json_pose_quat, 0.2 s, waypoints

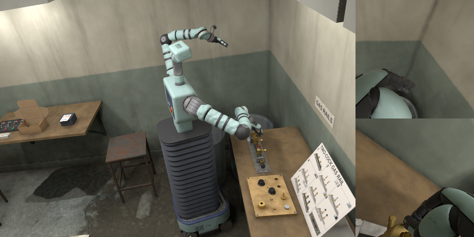R 432 -228 94, 2 -1 -100, 75 -66 2, 0, tips 22 44 97, 15 46 102, 4 48 104. L 428 236 597, 65 -54 -53, -41 -84 36, 81, tips 13 10 103, 18 -89 104, 3 -89 105. Base. Camera -291 -1665 1287, 12 84 -53, 96 -24 -16
{"right": {"position": [0.432, -0.228, 0.094], "rotation": [0.006, 0.910, 0.414, 0.006], "gripper": 0.000, "thumb": [0.022, 0.044, 0.097], "index": [0.015, 0.046, 0.102], "middle": [0.004, 0.048, 0.104]}, "left": {"position": [0.428, 0.236, 0.597], "rotation": [0.260, 0.868, -0.114, 0.408], "gripper": 0.081, "thumb": [0.013, 0.010, 0.103], "index": [0.018, -0.089, 0.104], "middle": [0.003, -0.089, 0.105]}, "base": [0.000, 0.000, 0.000]}

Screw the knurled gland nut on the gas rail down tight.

{"right": {"position": [0.428, -0.225, 0.109], "rotation": [0.001, 0.909, 0.417, 0.002], "thumb": [0.015, 0.038, 0.100], "index": [0.017, 0.043, 0.101], "middle": [0.004, 0.046, 0.103]}, "left": {"position": [0.425, 0.238, 0.598], "rotation": [0.260, 0.867, -0.114, 0.408]}}
